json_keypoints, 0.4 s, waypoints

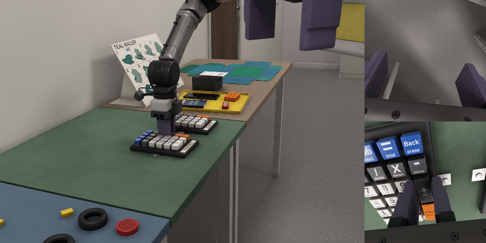R 322 -459 804, 0 -1 -100, -71 -70 0, 21. L 402 199 1155, 0 0 -100, 0 -100 0, 94. Camera 677 563 1207, -35 -88 -33, -92 38 -4
{"right": {"points": [322.4, -458.6, 923.7, 337.0, -444.8, 803.6, 307.6, -473.7, 803.8]}, "left": {"points": [401.7, 199.3, 1274.6, 401.7, 142.2, 1154.6, 401.6, 256.2, 1154.6]}}

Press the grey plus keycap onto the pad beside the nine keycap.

{"right": {"points": [323.1, -456.5, 930.2, 341.7, -438.9, 810.1, 304.6, -475.5, 810.3]}, "left": {"points": [401.7, 199.5, 1274.5, 401.7, 142.5, 1154.5, 401.7, 256.5, 1154.6]}}
